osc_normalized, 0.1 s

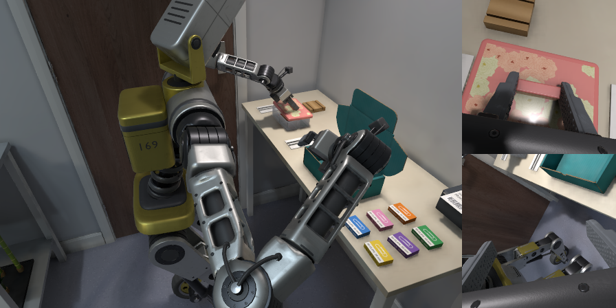R 317 -234 286, 14 78 -61, 69 -52 -51, 110. L 525 402 85, 64 7 -76, 6 -100 -4, 49. Base. Camera -12 -759 720, 17 80 -58, 97 -24 -4

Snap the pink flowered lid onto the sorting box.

[0.000, 0.000, 0.000, 0.000, 0.000, 0.000, -1.00, -0.006, 0.008, -0.008, -0.003, -0.001, 0.003, 0.30, 0.000, 0.000, 0.000]
